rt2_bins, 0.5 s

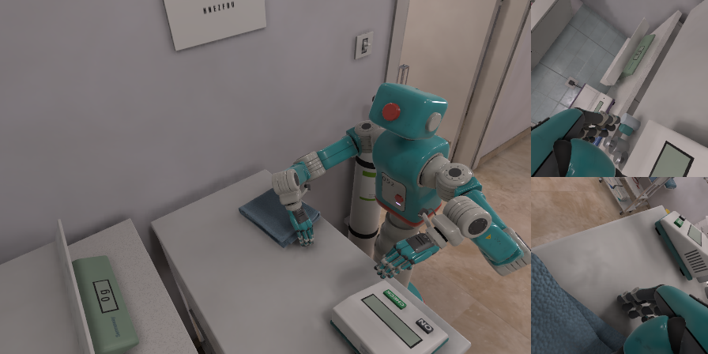R 421 -32 854, 1 -17 -99, -2 99 -17, 61, tips 10 -6 82, 14 67 83, 3 64 82, -8 64 80, -19 64 70. L 411 249 992, 33 -10 -94, -90 28 -34, 63, tips 10 8 81, 14 -69 82, 3 -70 83, -8 -70 80, -19 -69 68. Camera 821 489 1573, -39 -68 -62, -83 55 -8

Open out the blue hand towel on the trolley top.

0 126 188 133 152 125 126 62 128 126 126 128 126 127 128 125 128 128 126 128 128 127 129 128 128 128 128 128 128 0 128 128 128 128 128 128 128 128 128 128 128 128 128 128 128
